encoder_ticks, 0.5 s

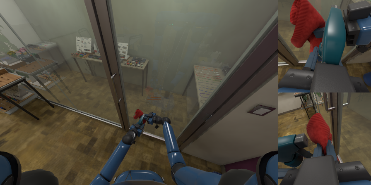R joints -1 5 82 65 -60 -79, 568 -32 174, 47 79 -39, 86 -51 0, 14. L joints -29 -11 99 3 -26 -3, 499 -21 152, 76 -44 -48, -51 -86 0, 38. Torso joints 757. Base. Camera 113 0 936, 71 0 -71, 0 -100 0
2036,2105,2985,2787,1363,1149,14,1719,1926,3170,2080,1747,2009,38,757,0,0,2048

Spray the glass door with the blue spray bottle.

2013,2066,3030,2779,1380,1164,9,1719,1926,3171,2080,1748,2009,28,757,0,0,2048
